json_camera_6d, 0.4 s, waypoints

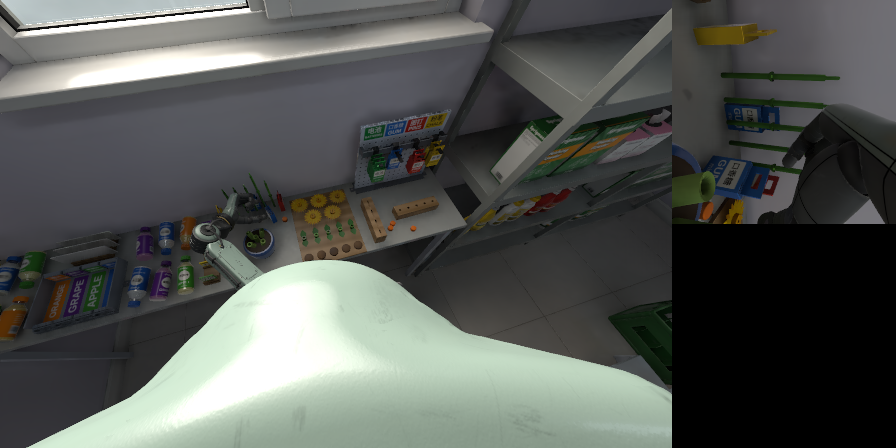R -302 -58 876, 65 -7 76, -52 -77 37, 38, tips 19 16 149, 19 95 150, 8 52 90, -14 49 80. Base. Camera 1679, 0 -50 -87
{"arm": {"position": [-0.302, -0.058, 0.876], "rotation": [-0.554, 0.634, 0.540, -0.519, -0.770, 0.371], "gripper": 0.038, "thumb": [0.019, 0.016, 0.149], "index": [0.019, 0.095, 0.150], "middle": [0.008, 0.052, 0.090], "ring": [-0.014, 0.049, 0.080]}, "base": [0.000, 0.000, 0.000]}

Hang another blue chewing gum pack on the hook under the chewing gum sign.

{"arm": {"position": [-0.337, -0.046, 0.886], "rotation": [-0.480, 0.700, 0.529, -0.580, -0.705, 0.408], "gripper": 0.038, "thumb": [0.020, 0.017, 0.149], "index": [0.020, 0.095, 0.150], "middle": [0.007, 0.053, 0.089], "ring": [-0.014, 0.049, 0.079]}, "base": [0.000, 0.000, 0.000]}
